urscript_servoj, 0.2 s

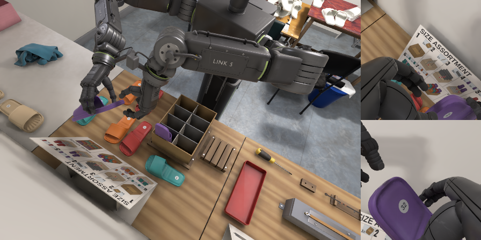R joints 107 43 -101 100 53 -30 83, 638 -57 1219, 32 55 -77, 89 10 44, 69, tips 14 -1 104, 20 80 105, 5 81 105, -9 36 47, -18 35 43. L joints 125 22 -108 82 105 -69 151, 607 15 1269, 36 -72 -59, -26 -68 68, 30, tips 13 -18 104, 20 -61 105, 5 -60 105, -8 -34 56, -18 -32 50. Torso joints 786. Base. Camera 759 282 1690, -44 -26 -86, -65 75 11
servoj([1.8590, 0.7434, -1.7574, 1.7376, 0.9248, -0.5256, 1.4419]) # right
rq_move(37) # right
set_thumb([0.014, -0.001, 0.104]) # right
set_index([0.020, 0.080, 0.105]) # right
set_middle([0.005, 0.081, 0.105]) # right
set_ring([-0.009, 0.036, 0.047]) # right
set_little([-0.018, 0.035, 0.043]) # right
servoj([2.1855, 0.3825, -1.8771, 1.4246, 1.8386, -1.2031, 2.6379]) # left
rq_move(159) # left
set_thumb([0.013, -0.018, 0.104]) # left
set_index([0.020, -0.061, 0.105]) # left
set_middle([0.005, -0.060, 0.105]) # left
set_ring([-0.008, -0.034, 0.056]) # left
set_little([-0.018, -0.032, 0.050]) # left
set_torso([0.786])
set_base([0.000, 0.000, 0.0000])

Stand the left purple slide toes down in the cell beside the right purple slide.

servoj([1.8588, 0.7447, -1.7576, 1.7380, 0.9245, -0.5247, 1.4414]) # right
rq_move(85) # right
set_thumb([0.015, 0.016, 0.105]) # right
set_index([0.018, 0.071, 0.105]) # right
set_middle([0.005, 0.073, 0.105]) # right
servoj([2.1900, 0.2750, -1.9164, 1.3226, 1.8662, -1.2475, 2.6220]) # left
rq_move(160) # left
set_middle([0.005, -0.061, 0.105]) # left
set_ring([-0.009, -0.034, 0.055]) # left
set_base([0.000, 0.000, -0.0003])
